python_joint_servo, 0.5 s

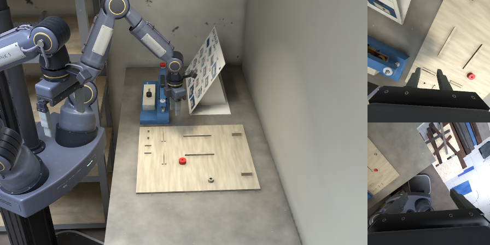R joints -19 8 3 64 -21 114 14, 381 -230 520, 0 0 -100, 0 -100 0, 110. L joints 46 16 5 109 -24 44 26, 318 472 129, 0 0 -100, 79 -61 0, 42. Torso joints 595. Base. Camera 1055 -919 1138, -37 74 -56, 89 45 0
right.servo_j([-0.334, 0.137, 0.052, 1.120, -0.365, 1.995, 0.253])
right.gripper.move(0.110)
left.servo_j([0.806, 0.277, 0.080, 1.906, -0.416, 0.765, 0.455])
left.gripper.move(0.042)
torso.move(0.595)
base.move(0.000, 0.000, 0.000)

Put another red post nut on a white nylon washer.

right.servo_j([-0.333, 0.136, 0.052, 1.121, -0.364, 1.995, 0.253])
left.servo_j([0.400, 0.452, 0.037, 1.915, -0.528, 0.715, 1.429])
